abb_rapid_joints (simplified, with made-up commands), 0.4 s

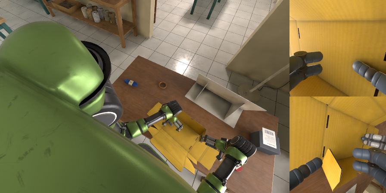R joints 2 -3 102 3 -97 -108, 426 -136 862, -16 65 -74, -25 70 67, 47, tips 0 -33 130, 12 31 131, -12 31 131. L joints -18 -7 98 -4 -93 -77, 394 47 803, -5 -58 -81, 5 81 -58, 47, tips 0 33 130, 12 -31 131, -12 -32 130. Torso joints 692. Base. Camera 77 44 1680, 35 34 -87, 70 -72 0
T_ROB_R: MoveAbsJ [1.5,-2.6,101.7,2.6,-97.0,-108.4], v10, fine, tool0;
T_ROB_R: g_MoveTo 47.3;
T_ROB_R: Set_thumb [0.0,-33.2,129.7];
T_ROB_R: Set_index [11.5,31.2,130.9];
T_ROB_R: Set_middle [-11.5,31.2,130.9];
T_ROB_L: MoveAbsJ [-17.6,-6.7,97.7,-4.3,-92.5,-76.7], v10, fine, tool0;
T_ROB_L: g_MoveTo 47.1;
T_ROB_L: Set_thumb [0.0,32.7,129.7];
T_ROB_L: Set_index [11.5,-31.3,130.7];
T_ROB_L: Set_middle [-11.5,-31.7,130.3];
Set_torso [692.1];
Set_base [0.0,0.0,0.0];

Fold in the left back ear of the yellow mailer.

T_ROB_R: MoveAbsJ [16.1,-8.3,104.7,9.9,-105.8,-94.7], v150, fine, tool0;
T_ROB_R: g_MoveTo 46.8;
T_ROB_R: Set_thumb [0.0,-32.9,129.3];
T_ROB_R: Set_index [11.5,31.2,130.8];
T_ROB_R: Set_middle [-11.5,31.3,130.8];
T_ROB_L: MoveAbsJ [-17.1,-6.6,96.4,-3.6,-91.3,-77.3], v20, fine, tool0;
T_ROB_L: g_MoveTo 60.7;
T_ROB_L: Set_thumb [0.0,48.8,133.8];
T_ROB_L: Set_index [11.5,-31.3,130.6];
T_ROB_L: Set_middle [-11.5,-31.9,130.3];
Set_base [0.0,0.1,0.0];
